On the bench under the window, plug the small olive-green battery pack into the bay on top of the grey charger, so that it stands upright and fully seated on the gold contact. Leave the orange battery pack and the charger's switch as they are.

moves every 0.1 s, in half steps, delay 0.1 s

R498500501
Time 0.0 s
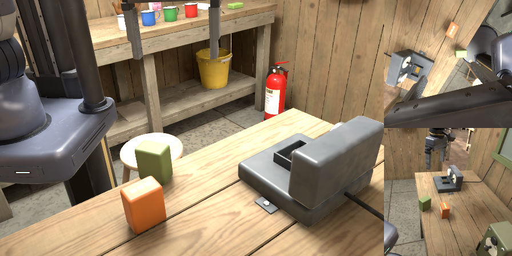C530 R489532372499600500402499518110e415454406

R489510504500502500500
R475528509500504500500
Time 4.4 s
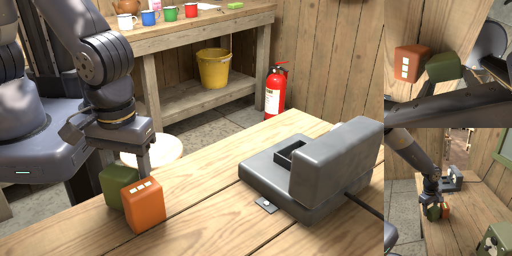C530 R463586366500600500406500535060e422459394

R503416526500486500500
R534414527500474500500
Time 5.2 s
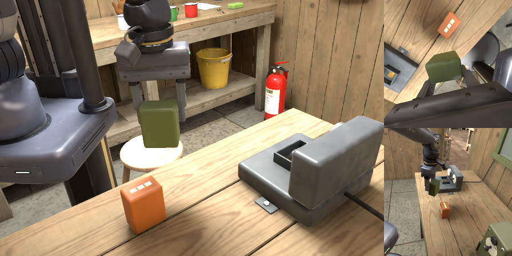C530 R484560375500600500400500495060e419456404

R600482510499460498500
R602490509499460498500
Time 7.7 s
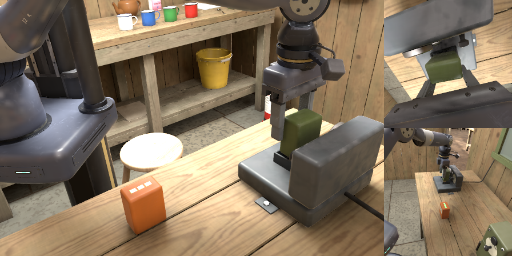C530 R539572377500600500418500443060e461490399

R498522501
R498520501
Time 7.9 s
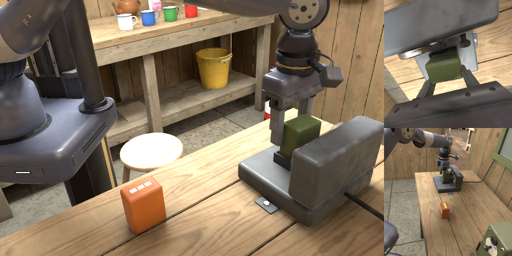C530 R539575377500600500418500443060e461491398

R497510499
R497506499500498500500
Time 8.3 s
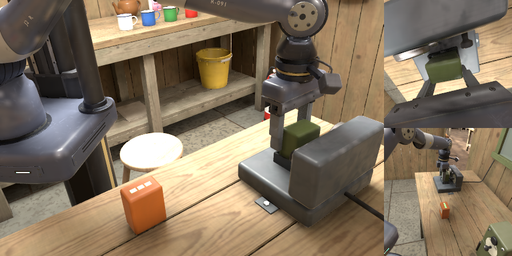C530 R539577378500600500418500442060e462492398

R497506499500500500512
hold
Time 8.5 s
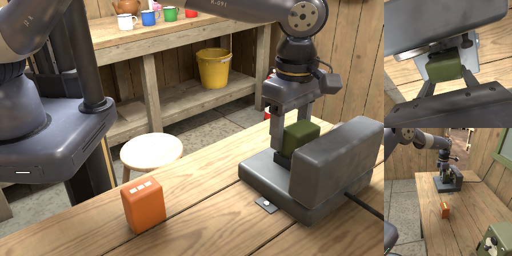C530 R539577377500600500418500442060e462492398

hold
hold
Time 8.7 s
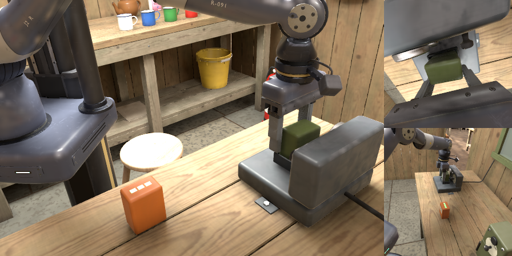C530 R539578377500600500418500442070e462492398

R497492502500500500506
R498472501
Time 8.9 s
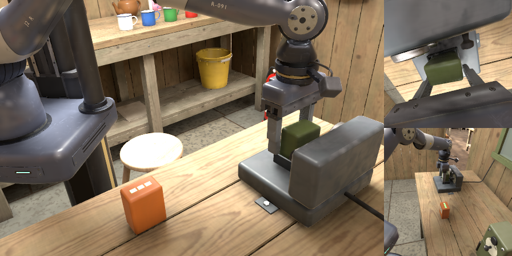C530 R539578377500600500418500442072e462492398

R498448501500500500513
R496418505
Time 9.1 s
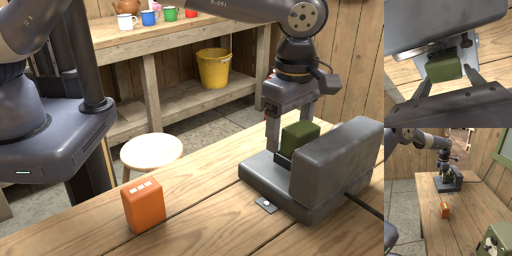C530 R539576377500600500418500442078e461491398

R492402509500500500518
R483396523
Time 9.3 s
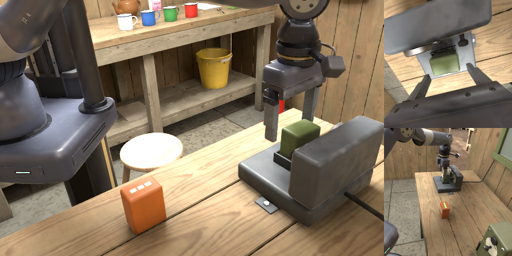C530 R539568378500600500418500442091e460488399

R473406534500500500510
R474428535
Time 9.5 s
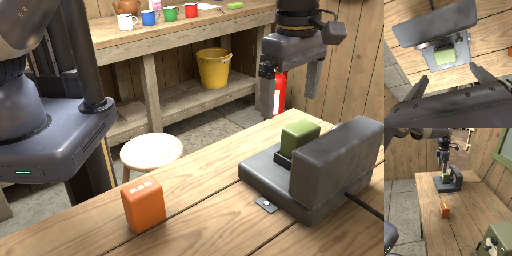C530 R537557380500600500418500442105e456484401

R479452528
R488476516
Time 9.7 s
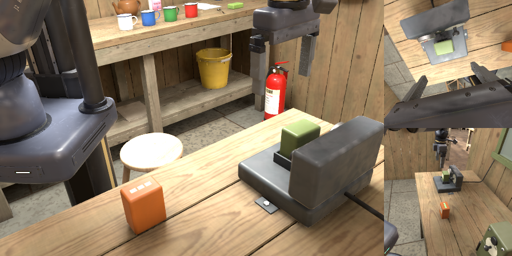C530 R534549384500600500418500442110e453479403

hold
hold
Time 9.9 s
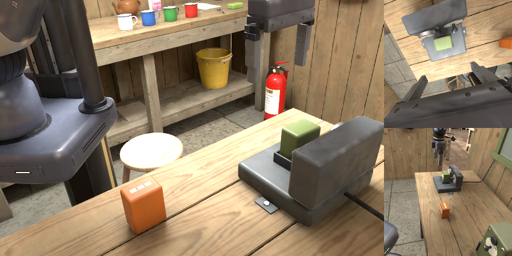C530 R533546386500600500418500442110e451477404

R497500499
hold
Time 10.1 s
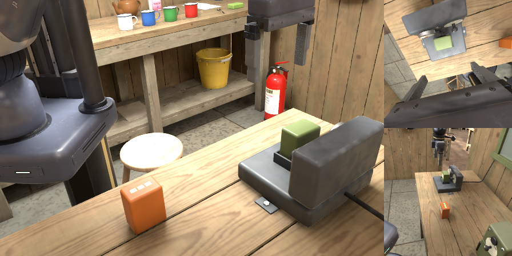C530 R533546386500600500418500442110e451477404

hold
hold
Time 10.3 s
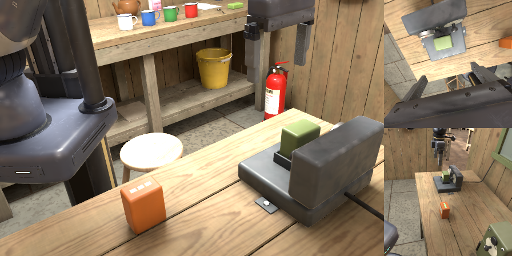C530 R533546386500600500418500442110e451477404

hold
hold
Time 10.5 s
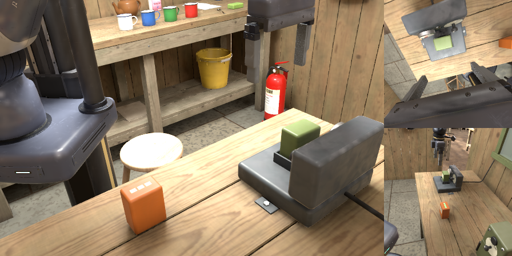C530 R533546386500600500418500442110e451477404

hold
hold
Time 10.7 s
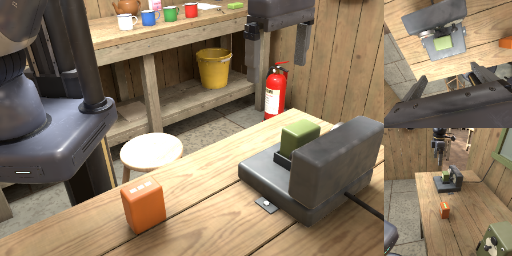C530 R533546386500600500418500442110e451477404

done
